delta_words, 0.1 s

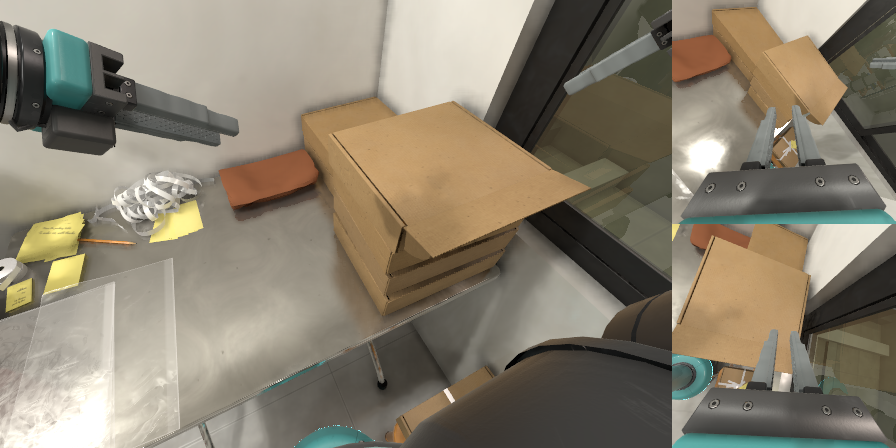R 321 172 386, -16 80 58, 83 -21 52, 18. L -128 178 278, 57 62 54, 81 -54 -23, 23. Camera 669, 0 77 64, 100 0 0

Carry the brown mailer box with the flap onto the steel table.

R right 8 down 23 away 32 tipnear 1 cw 3 tipright 4 close 6 L right 19 down 34 away 19 tipnear 6 ccw 7 tipright 3 close 8
